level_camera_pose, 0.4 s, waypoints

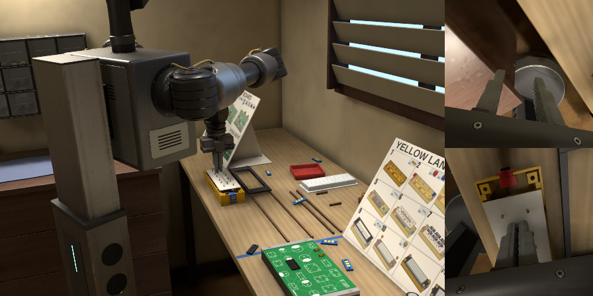R -47 583 1491, 0 100 0, 96 0 27, 3. L -234 534 1644, 0 100 0, 81 0 -58, 37. Base. Camera 1415, -2 32 95, 100 6 0
R488646623500600500596500527003 L441634661500600500581500442037 B500500500

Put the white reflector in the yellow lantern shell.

R488647623500600500596500526000
